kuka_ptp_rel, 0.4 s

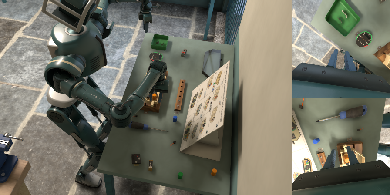R joints 84 26 -81 100 -94 99 -21, 434 -72 113, -2 -3 -100, -100 -9 2, 34. L joints 120 107 -105 126 -89 106 -132, 270 450 150, 1 0 -100, 46 -89 1, 22. Torso joints 379. Base. Camera 579 -1102 1256, -12 66 -74, 98 21 3

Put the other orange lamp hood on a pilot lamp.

R: PTP_REL {A1 -0.41, A2 5.44, A3 1.00, A4 -0.48, A5 0.70, A6 1.58, A7 22.59}
